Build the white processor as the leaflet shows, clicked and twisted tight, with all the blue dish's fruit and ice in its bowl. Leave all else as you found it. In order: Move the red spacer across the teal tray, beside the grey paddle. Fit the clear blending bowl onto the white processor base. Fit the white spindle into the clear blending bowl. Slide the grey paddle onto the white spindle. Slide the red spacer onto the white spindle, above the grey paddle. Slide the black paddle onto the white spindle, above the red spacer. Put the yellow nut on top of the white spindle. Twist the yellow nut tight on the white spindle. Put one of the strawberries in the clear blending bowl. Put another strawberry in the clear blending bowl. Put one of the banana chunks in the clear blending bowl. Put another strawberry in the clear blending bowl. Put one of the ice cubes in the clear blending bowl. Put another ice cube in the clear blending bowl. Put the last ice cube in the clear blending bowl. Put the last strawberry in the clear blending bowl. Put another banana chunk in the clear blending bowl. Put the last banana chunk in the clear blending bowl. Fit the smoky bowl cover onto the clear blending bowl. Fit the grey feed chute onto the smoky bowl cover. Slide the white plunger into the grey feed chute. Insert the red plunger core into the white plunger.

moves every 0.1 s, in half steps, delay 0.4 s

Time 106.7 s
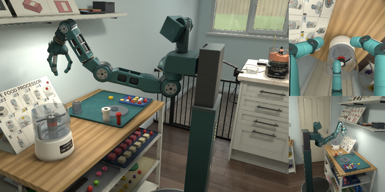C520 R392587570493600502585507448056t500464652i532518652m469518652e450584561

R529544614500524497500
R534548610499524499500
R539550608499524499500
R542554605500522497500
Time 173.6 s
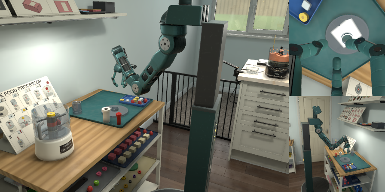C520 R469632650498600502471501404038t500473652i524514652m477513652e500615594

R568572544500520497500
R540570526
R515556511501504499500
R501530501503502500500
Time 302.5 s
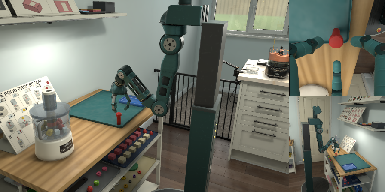C520 R465649589500600499559500419055t500464652i532518652m469518652e526631560

Rt500499501i503502501m497502501
Rm498501501
Ri503502501
Rt500502501i498499501m501499501
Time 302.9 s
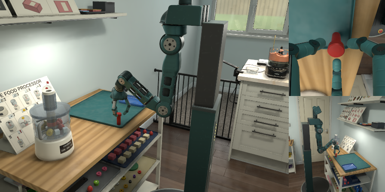C520 R465655589500600499559500419046t500468652i526515652m473515651e530631559

Rt500508500i493496500m507496500
Rt500512500i490494500m510494500
Rt500512500i489494500m511494500
Rt500503499i496497498m504498498
Rt500514493i481489489m519489489
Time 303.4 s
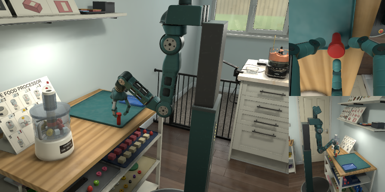C520 R465655589500600500559500419046t500469653i527516653m473516653e530631559

Rt500526484i468482476m532481476
Rt500531480i463479470m538478470
R500496500t500530481i464479471
R500478500t500529482i464479472
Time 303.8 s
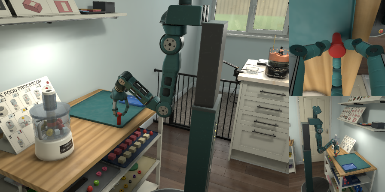C520 R465655589500600500559500419030t500477653i520512653m479512653e530631559

R496458498
R476438492501498501500
R455428484501494501500
R430426477501490504500
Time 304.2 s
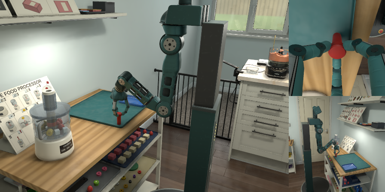C520 R465654589500600500559500419027t500479651i519511651m480511651e529631559

R412432472501488504500
R405434468501488504500
R405434468500488506500
R407432466501488507500
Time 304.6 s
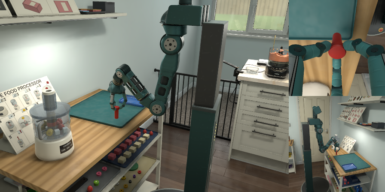C520 R459641587498600501561502421027t500479651i519511651m480511651e513629562

R410432464501486507500
R414430457500486506500
R417430451501488504500
R423428446501488504500
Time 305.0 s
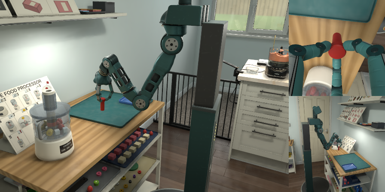C520 R438626581494600501568505427027t500479651i519511651m480511651e491620562

R428428439500486503500
R433426434499486501500
R442426428500486500500
R449426421500486500500
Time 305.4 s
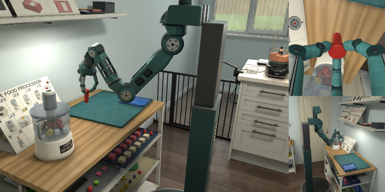C520 R419611571491600502575508434027t500479651i519511651m480511651e474607558

R455428416500486500500
R464428411500488497500
R474428407500488497500
R481432403499488496500
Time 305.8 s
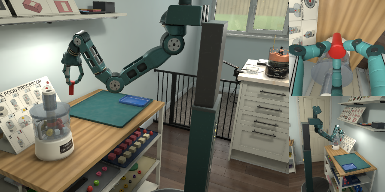C520 R405595556492600501581507442027t500479651i519511651m480511651e461590549

R486436402500488494500
R493446403500488494500
R498466409497490494500
R500500438499494496500
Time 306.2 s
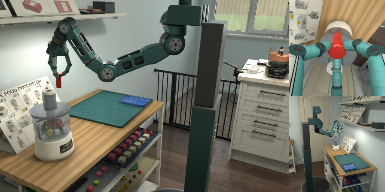C520 R397579537494600500587505450027t500479651i519511651m480511651e455572537

R500528473
R500526494
Ri464480472
Ri464480472
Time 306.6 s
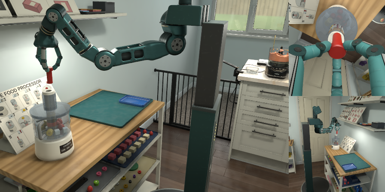C520 R395570517500600500591500458027t500479651i519511651m480511651e455559526

R500500500i464480472
Ri464480472
Ri464481472
R499502501i464481473
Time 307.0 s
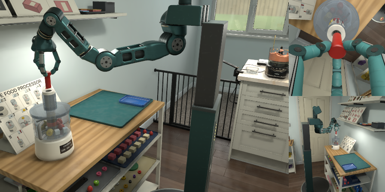C520 R395574515500600500591500458027t500479651i519511651m480511651e456562526

R499512501499500499500i464481473
R497524500i464481473
R497532500i464481473
R497538500i464481473m537478470
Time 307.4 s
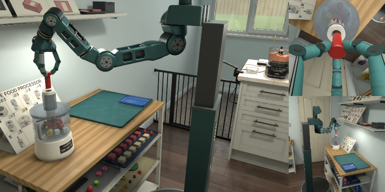C520 R395574515500600500591500458027t500479651i519511651m480511651e456562526

R500550500i464481473
R500558500i464481473
R500550500i464481473
R500534500i464481473
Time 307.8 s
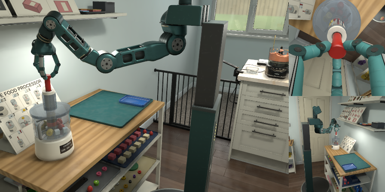C520 R395580515500600500591499458027t500479651i519511651m480511651e457566527

R500518500i463481473
Ri463481473
Ri463481473
Ri463481473
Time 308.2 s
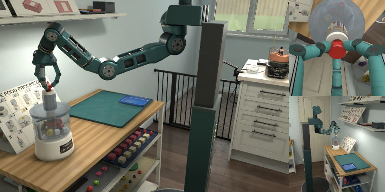C520 R395591515500600500591499458027t500479651i519511651m480511651e459574527

Rt500522488i471485482m530483480
R500498500t500508497i489494496m511493495
R500496500t500499500i500500501m500500501
R500494500t500499500i501500500m499500500
R501490501t500499499i501501499m499501499
R501474501t500499499i501501499m499501499
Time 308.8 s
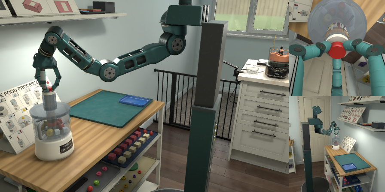C520 R395592515500600499591500458027t500479651i519511651m480511651e459574528

R500452506t500495500i504503500m496503500
R498428524499500501500t500491501i507504500m493504500
R497416549498500504500
R495424580498502507500i504502501
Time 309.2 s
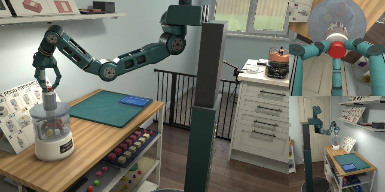C520 R395590515500600500591499458032t500476651i521512652m478513652e458572527

R494444603500504508500m499501501
R495474616498504510500
R498504616498504510500
R498532608500504508500
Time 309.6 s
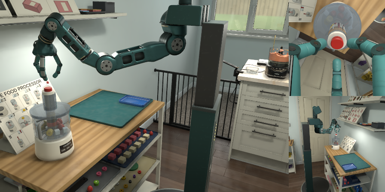C520 R394575522498600499591501458048t500468652i528516652m472516652e454564532

R500550592501502507500
R500550568501502507500
R501538543
R502520520
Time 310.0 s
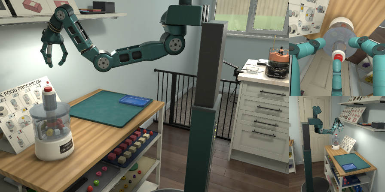C520 R394571547490599498589508455050t500467652i529517653m471517653e453571547

hold
hold
R499500499
hold
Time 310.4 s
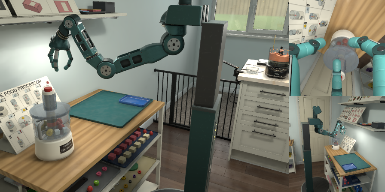C520 R394580560486599498588511454049t500467652i529517653m471517653e455579554

hold
hold
hold
hold
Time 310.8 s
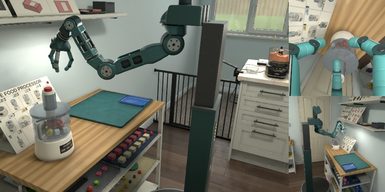C520 R394581560486599499588511454049t500467652i529517653m471517653e455579554

hold
hold
hold
hold
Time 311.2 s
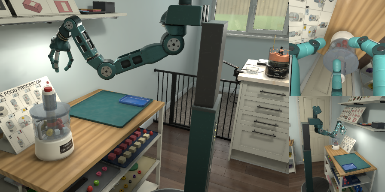C520 R394581560486599499588511454049t500467652i529517653m471517653e455579554

hold
hold
hold
hold
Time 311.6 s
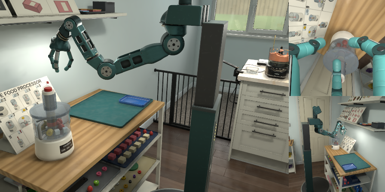C520 R394581560486599499588511454049t500467652i529517653m471517653e455579554

done
